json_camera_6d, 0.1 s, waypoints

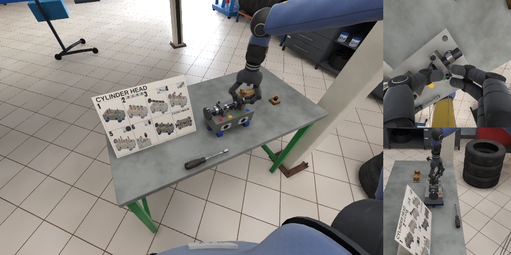R 259 -136 862, 1 66 75, 97 18 -17, 11, tips 0 -18 159, 15 16 160, -15 16 160. Base. Head -12 49. Camera 1541, 0 -65 -76
{"arm": {"position": [0.259, -0.136, 0.862], "rotation": [0.242, -0.733, 0.635, 0.970, 0.176, -0.165], "gripper": 0.011, "thumb": [0.000, -0.018, 0.159], "index": [0.015, 0.016, 0.160], "middle": [-0.015, 0.016, 0.160]}, "base": [0.000, 0.000, 0.000], "head": [-0.209, 0.854]}

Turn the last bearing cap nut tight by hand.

{"arm": {"position": [0.259, -0.135, 0.862], "rotation": [0.189, -0.741, 0.644, 0.982, 0.137, -0.130], "gripper": 0.012, "thumb": [0.000, -0.018, 0.158], "index": [0.015, 0.016, 0.160], "middle": [-0.015, 0.016, 0.160]}, "base": [0.000, 0.000, 0.000], "head": [-0.201, 0.855]}
